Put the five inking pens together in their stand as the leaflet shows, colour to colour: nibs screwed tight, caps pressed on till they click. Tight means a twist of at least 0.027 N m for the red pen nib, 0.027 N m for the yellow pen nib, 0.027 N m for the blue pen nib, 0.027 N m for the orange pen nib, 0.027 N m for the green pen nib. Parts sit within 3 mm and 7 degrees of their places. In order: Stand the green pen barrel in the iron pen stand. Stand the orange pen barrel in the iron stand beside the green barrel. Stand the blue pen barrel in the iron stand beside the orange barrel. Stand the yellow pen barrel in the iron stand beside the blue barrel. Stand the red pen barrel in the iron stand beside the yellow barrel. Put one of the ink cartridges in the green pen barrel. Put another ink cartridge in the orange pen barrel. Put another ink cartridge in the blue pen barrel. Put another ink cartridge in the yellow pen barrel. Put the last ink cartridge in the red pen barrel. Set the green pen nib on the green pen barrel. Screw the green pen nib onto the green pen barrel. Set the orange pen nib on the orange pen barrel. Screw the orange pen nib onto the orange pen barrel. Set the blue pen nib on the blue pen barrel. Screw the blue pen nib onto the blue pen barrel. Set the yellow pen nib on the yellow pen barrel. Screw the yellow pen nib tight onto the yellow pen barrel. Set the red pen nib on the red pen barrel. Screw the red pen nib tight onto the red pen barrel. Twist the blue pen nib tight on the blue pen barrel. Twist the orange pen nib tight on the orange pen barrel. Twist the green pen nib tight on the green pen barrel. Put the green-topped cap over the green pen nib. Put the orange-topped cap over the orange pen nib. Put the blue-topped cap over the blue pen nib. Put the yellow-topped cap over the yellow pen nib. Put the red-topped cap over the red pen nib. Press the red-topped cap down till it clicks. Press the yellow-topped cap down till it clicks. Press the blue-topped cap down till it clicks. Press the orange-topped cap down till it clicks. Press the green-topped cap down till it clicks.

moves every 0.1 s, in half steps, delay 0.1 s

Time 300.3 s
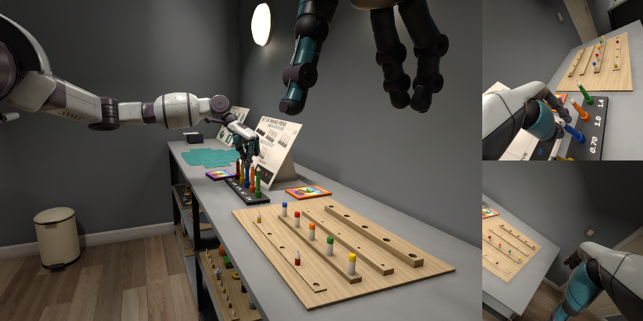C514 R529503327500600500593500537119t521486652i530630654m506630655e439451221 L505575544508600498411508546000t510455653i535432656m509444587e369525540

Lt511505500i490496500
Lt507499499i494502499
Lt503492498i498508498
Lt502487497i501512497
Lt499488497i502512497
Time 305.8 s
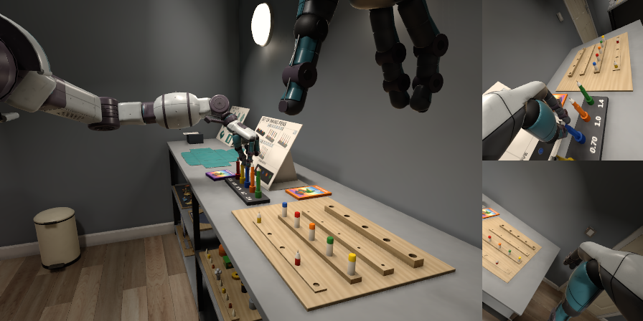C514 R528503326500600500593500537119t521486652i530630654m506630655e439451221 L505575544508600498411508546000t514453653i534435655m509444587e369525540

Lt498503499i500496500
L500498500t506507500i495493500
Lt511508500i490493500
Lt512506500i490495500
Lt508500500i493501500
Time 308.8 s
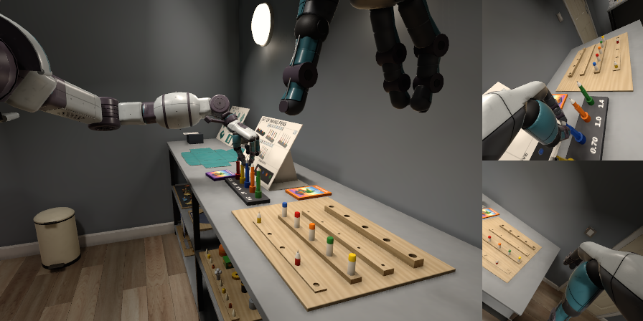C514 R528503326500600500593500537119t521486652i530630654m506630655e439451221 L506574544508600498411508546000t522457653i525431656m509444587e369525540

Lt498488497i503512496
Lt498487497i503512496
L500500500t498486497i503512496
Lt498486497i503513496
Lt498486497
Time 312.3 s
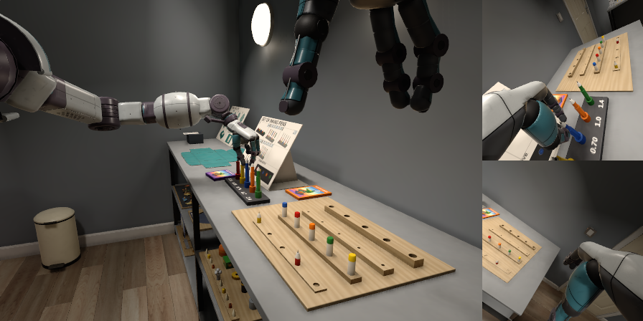C514 R528503326500600500593500537119t521486652i530630654m506630655e439451221 L505574544508600498411508546004t522460653i525427655m509444587e369524540

Lt501488497i501512497
Lt499489497i502511497
Li502511497
Lt499489497
Lt499489497i502511496
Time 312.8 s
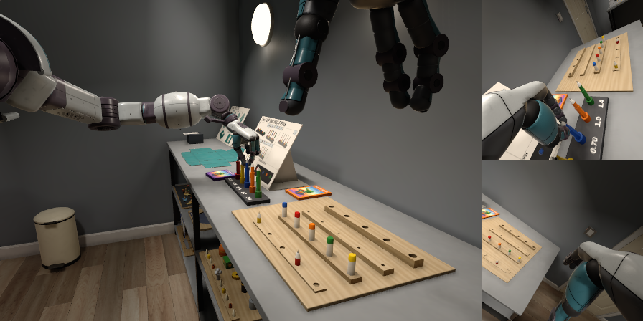C514 R529503326500600500593500537119t521486652i530630654m506630655e439451221 L505574544508600498411508546000t521457653i525430655m509444587e369524540

Li503511496
Lt499488497
Li502511496
hold
Lt499488497i501512496
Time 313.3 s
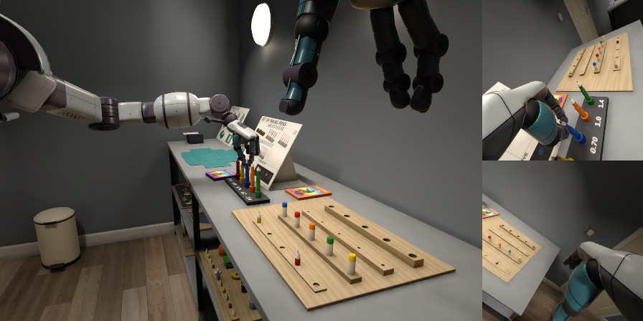C514 R528503327500600500593500537119t521486652i530630654m506630655e439451221 L505574544508600498411508546000t520457653i528431655m509444587e369524540

Lt496501500i503499500
Lt494503500i503497500
L500500500t495503500i502497500
Lt500503500i499497500
Lt505503500i496497500
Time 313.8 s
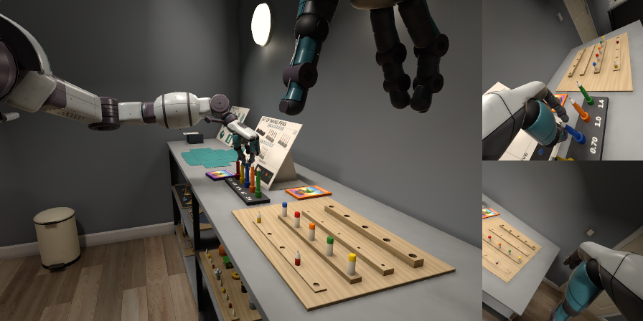C514 R529503326500600500593500537119t521486652i530630654m506630655e439451221 L505574544508600498411508546003t515460653i531428655m509444587e369524540

Lt507502500i494498500
Lt505500500i495500500
Lt503495499i497504499
Lt502490498i500510498
Lt502487497i502513497
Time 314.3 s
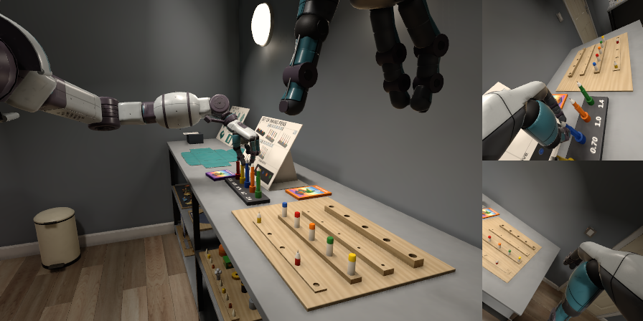C514 R529503326500600500593500537119t521486652i530630654m506630655e439451221 L505574544508600498411508546001t522458653i524429655m509444587e369524540

Lt499489497i502512497
hold
hold
hold
hold
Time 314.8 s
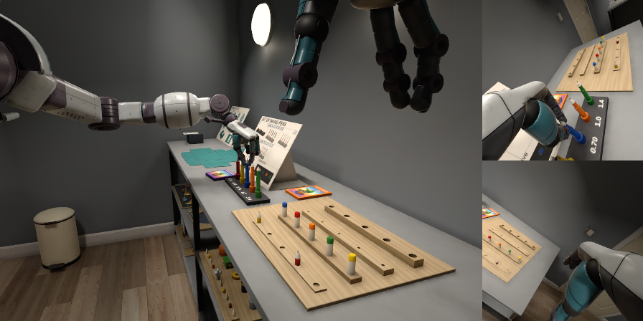C514 R529503326500600500593500537119t521486652i530630654m506630655e439451221 L505574544508600498411508546000t521457653i525430655m509444587e369524540

Lt500489497i503511496
Lt499489497
hold
hold
Lt499500500i501499500
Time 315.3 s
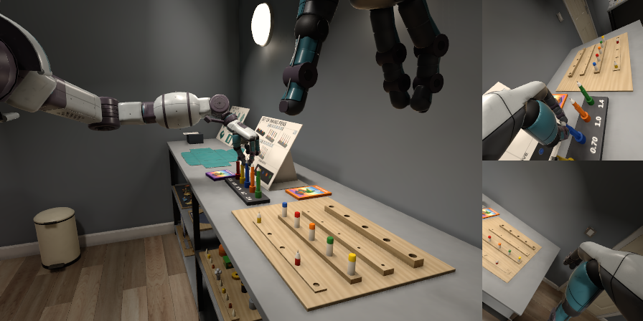C514 R529503327500600500593500537119t521486652i530630654m506630655e439451221 L505574544508600498411508546000t520457653i527431655m509444587e369524540

Lt498503500i502496500
Lt498504500i502496500
Lt499503500i500497500
Lt502502500i498498500
Lt503501500i496499500
Lt504501500
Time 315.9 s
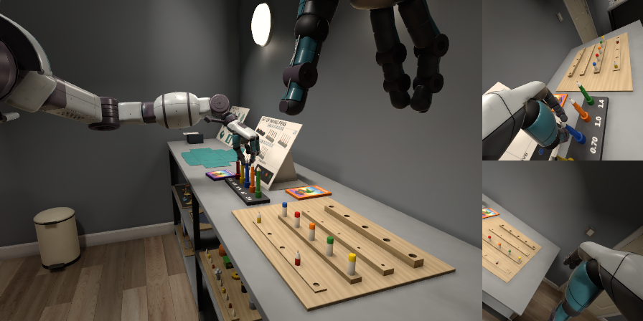C514 R529503326500600500593500537119t521486652i530630654m506630655e439451221 L505574544508600498411508546006t520461653i527426655m509444587e369524540

Lt502497500i498503500
Lt502492499i500508499
Lt501487498i501513498
Lt499488497i502513497
hold
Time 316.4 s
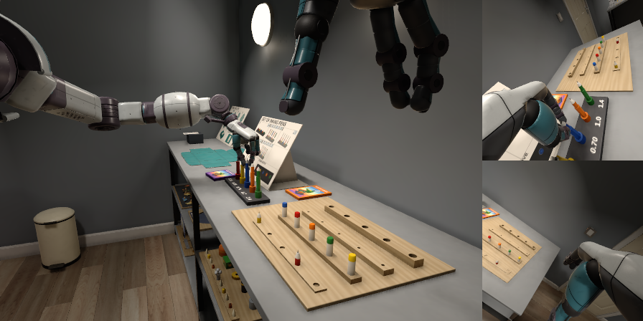C514 R529503326500600500593500537119t521486652i530630654m506630655e439451221 L505574544508600498411508546000t523457653i524430656m509444587e369524540

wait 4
Lt500490497
hold
hold
Lt502490497i502510496
Lt501495499i501505498
Lt500502499i501498499
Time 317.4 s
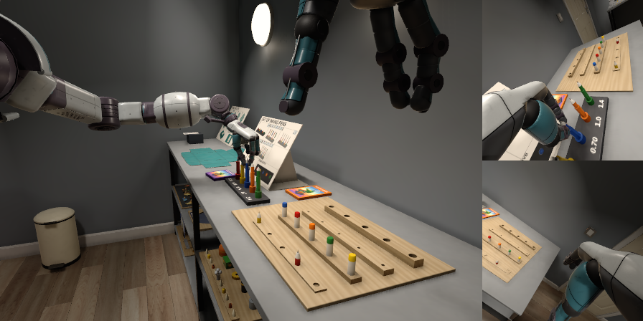C514 R529503326500600500593500537119t521486652i530630654m506630655e439451221 L505574544508600498411508546000t522457653i525430655m509444587e369524540

Lt499505500i501496500
hold
hold
hold
hold
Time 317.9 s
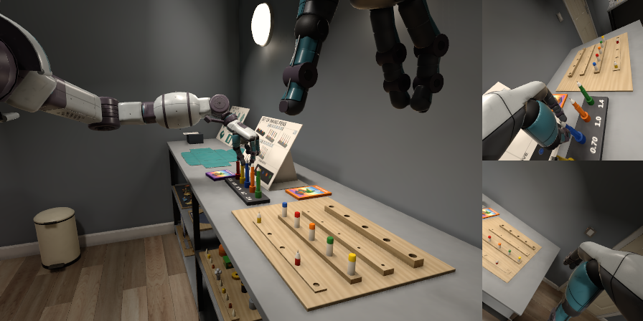C514 R529503326500600500593500537119t521486652i530630654m506630655e439451221 L505574544508600498411508546006t521462653i526426655m509444587e369524540

hold
Lt500499500i498498499m500501504
Lm500501505
Li498497500m500501505
L500488500t500503500i499495500
L500472500t500505500i499494500
L500452500i499495500
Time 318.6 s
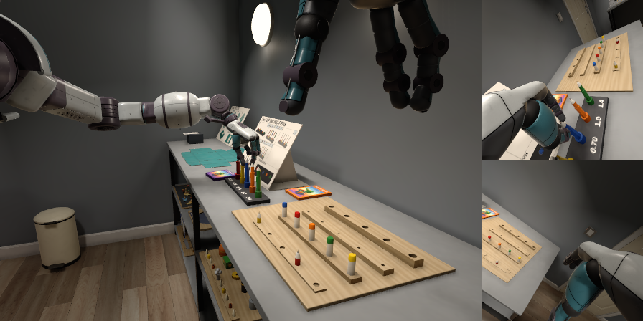C514 R529503327500600500593500537119t521486652i530630654m506630655e439451221 L505573544508600498411508546008t521462653i523422655m509445593e369524540

L500442498
L500440484
L503448460
L506466426e497486504
L510486398
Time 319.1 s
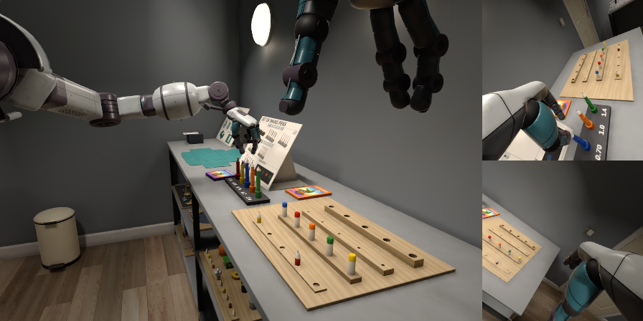C514 R528503327500600500593500537119t521486652i530630654m506630655e439451221 L506560539508600499411508546014t521466653i523418655m509445593e369520541

L510502384500500502500
L512510381
L512516381500500502500
L510520380e523516493
L510522382500500502500e527516492
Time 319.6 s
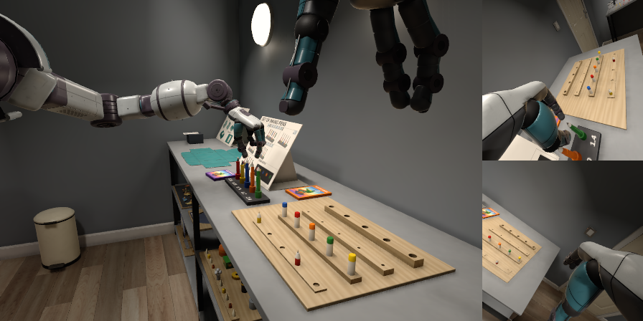C514 R529503326500600500593500537119t521486652i530630654m506630655e439451221 L508561510507600499411506545014t521466653i523418655m509445593e372523540

L512522383e534520488
L512526385498500502500
L510530384
L509538388500500502500
L511544390500500502500
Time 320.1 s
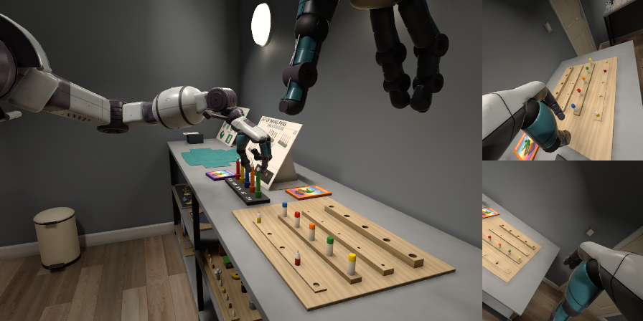C514 R529503326500600500593500537119t521486652i530630654m506630655e439451221 L511567481505600499411505545014t521466653i523418655m509445593e382530536

L509552406
L507554430
L503550460e514524486
L500538482500500500500
L501524494
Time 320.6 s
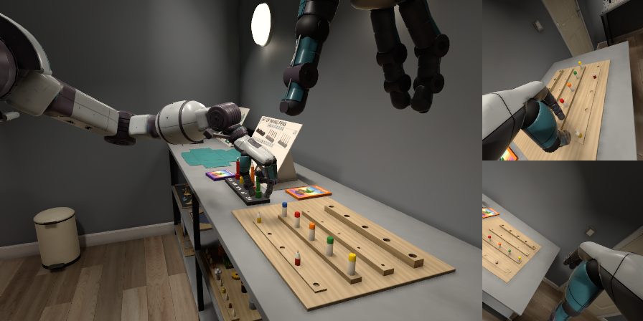C514 R529503326500600500593500537119t521486652i530630654m506630655e439451221 L512580463504600499411504545014t521466653i523418655m509445593e388538532

L500516498
hold
L500502500
hold
hold
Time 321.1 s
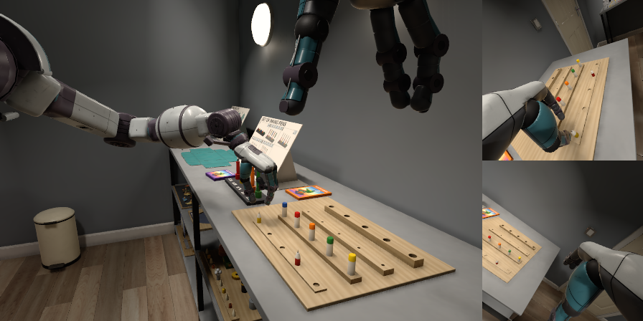C514 R529503326500600500593500537119t521486652i530630654m506630655e439451221 L512583462504600499411504545014t521466653i523418655m509445593e388539531

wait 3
L500516502500500502500
L500532502
L500552500
L502558500
L500554500
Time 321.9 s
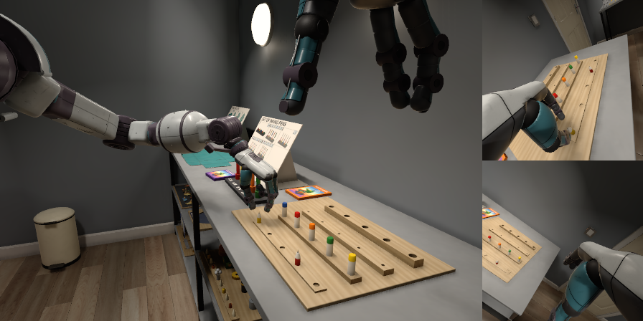C514 R529503326500600500593500537119t521486652i530630654m506630655e439451221 L513591462503600499411503545014t521466653i523418655m509445593e388542530

L498542500
L500522500
hold
hold
hold
hold
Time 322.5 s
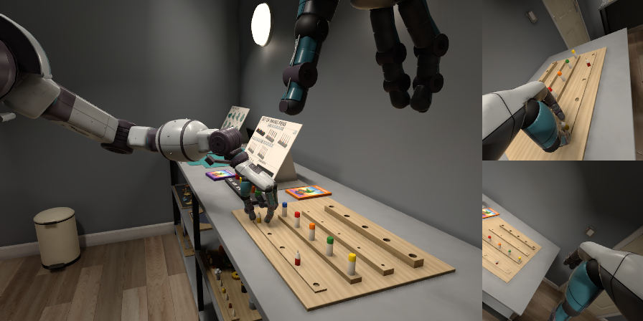C514 R529503326500600500593500537119t521486652i530630654m506630655e439451221 L512597462503600499411503545014t521466653i523418655m509445593e387544529

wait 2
Lt500497500i500503500
Lt500496500i500504500
Lt500496500i501505500
Lt500496500i501505500
Li501505500
Lt500497500i500504500
Lt500497500i500504500
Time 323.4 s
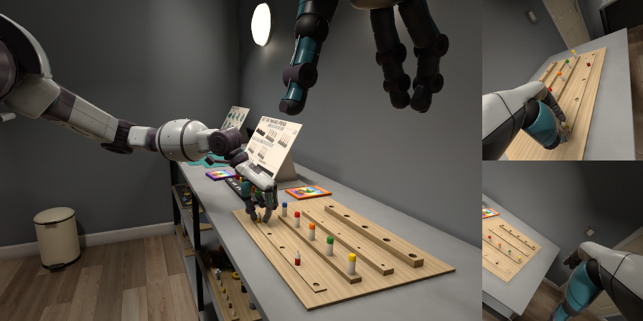C514 R529503326500600500593500537119t521486652i530630654m506630655e439451221 L512597462503600499411503545004t522460653i524426655m509445593e387544529

Lt500497500i501504500
Lt500496500i501505500
Lt500499499i500502499
Lt500495498i500505498m500500497
Lt501491497i501509496m500501496
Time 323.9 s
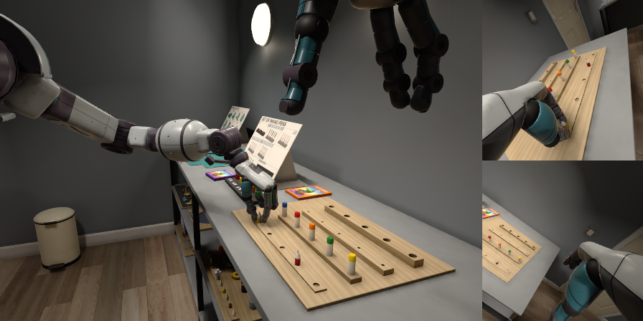C514 R529503326500600500593500537119t521486652i530630654m506630655e439451221 L512597462503600499411503545001t522458653i524429655m509445593e387544529

L500492500t501490497m500501496
L500476500m500500496
L499452508m500500496
L498428518m500500496e500462518
L497412538m500500496e493452525
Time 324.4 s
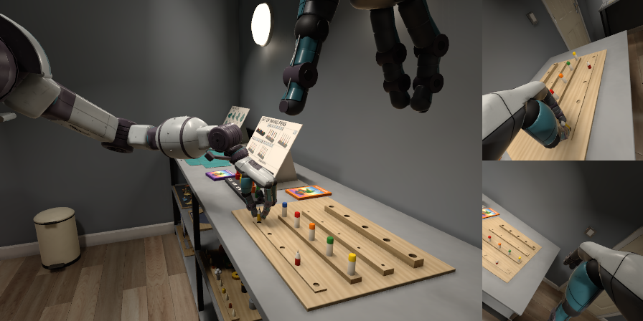C514 R529503326500600500593500537119t521486652i530630654m506630655e439451221 L512591463503600499411503545000t522457652i524430654m509446586e387541531

L492412557e484448528
L490424577m500500496
L490434591
L489444599m500499497
L487452599
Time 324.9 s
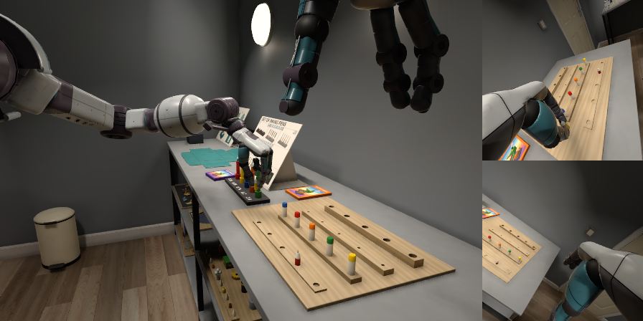C514 R529503326500600500593500537119t521486652i530630654m506630655e439451221 L510571480503600499411504545000t522457652i524430654m509446581e380529537

L488456603
L486462603
L485466607e470466514
L487468607
L487470609
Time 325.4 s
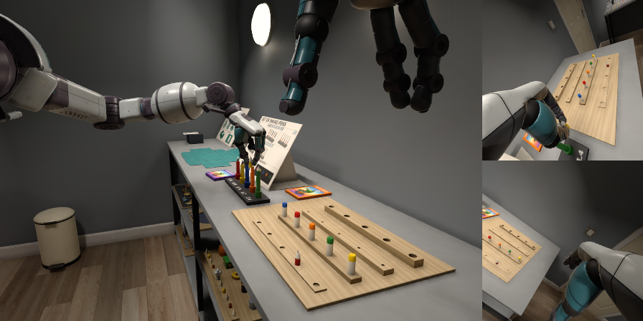C514 R529503326500600500593500537119t521486652i530630654m506630655e439451221 L507561507503600499411504545000t522457652i524430654m509445579e372521541

L487474607
L485478609
L487480609
L485488609e497486504
L487494611e501486504
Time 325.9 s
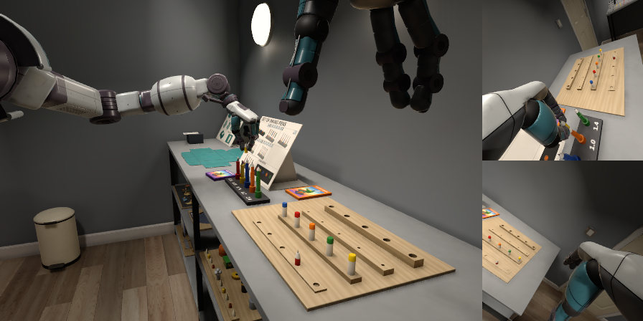C514 R528503326500600500593500537119t521486652i530630654m506630655e439451221 L504555534504600498411504545000t522457652i524430654m509445579e369517542

L486506605e506492503
L487522593e508502499
L490538571e508508497
L494552546
L499552522
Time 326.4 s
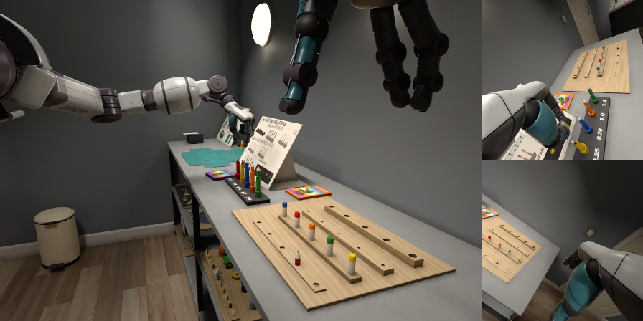C514 R529503327500600500593500537119t521486652i530630654m506630655e439451221 L500560557503600498411504545000t522457652i524430654m509445579e370518542

L501538508
L500524502
L498512500
L500506500
hold
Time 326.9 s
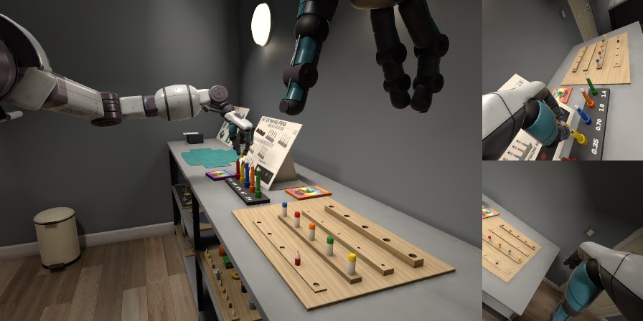C514 R529503326500600500593500537119t521486652i530630654m506630655e439451221 L500567559503600499411504545000t522457652i524430654m509445579e370520541

hold
hold
hold
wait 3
L498502500500500498500
L498504502499500492500
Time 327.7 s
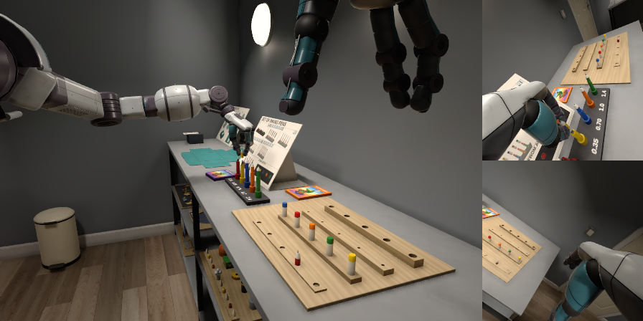C514 R529503326500600500593500537119t521486652i530630654m506630655e439451221 L500567559503600499411504545000t522457652i524430654m509445579e370520541

L496508501499500490500
L498510502499500492500
L500512500
L500514500
L500514498
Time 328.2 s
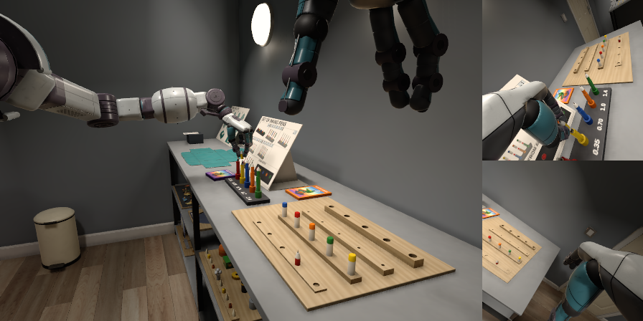C514 R528503327500600500593500537119t521486652i530630654m506630655e439451221 L500570559509600498411509545000t522457652i524430654m509445579e367522541

L500512500
L500512500
L500512500
L500510500
L500510500
